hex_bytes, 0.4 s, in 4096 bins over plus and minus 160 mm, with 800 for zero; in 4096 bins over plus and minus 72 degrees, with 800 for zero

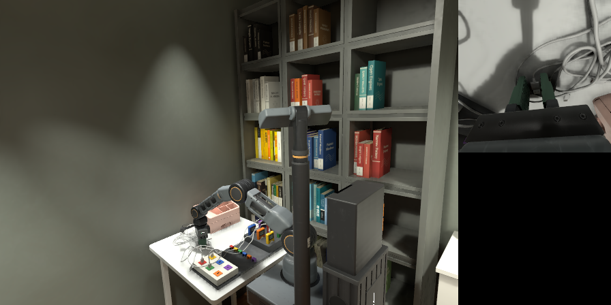R -195 745 1325, 0 100 0, -29 1 96, 23. Base. Camera 762, -1 18 98, 100 6 0

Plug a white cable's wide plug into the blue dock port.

8007FF7F1800800800C56800800800
